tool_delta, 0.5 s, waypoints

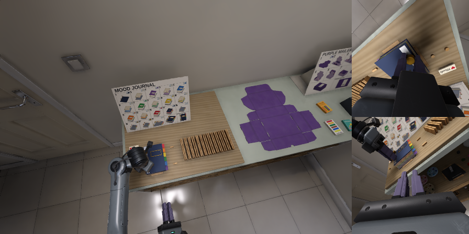R -45 819 -52, -21 26 94, 87 48 6, 13. L -157 816 132, 0 100 -1, -84 1 54, 22. Base. Head 0 62. Camera 1689, 0 88 47, 100 0 0

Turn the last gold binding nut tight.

R500500500 L500500500500500491511 B500500500
